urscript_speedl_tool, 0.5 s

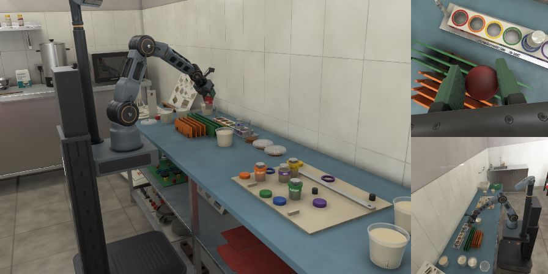R 6 364 1976, 39 73 57, 83 0 -56, 43. Base. Camera 1390, -1 30 95, 100 4 0

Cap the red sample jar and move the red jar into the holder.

speedl(in_tool([0.021, -0.014, 0.041, 0.02, 0.00, -0.03]), a=5)
rq_move(166)
set_base([0.000, 0.000, 0.000])
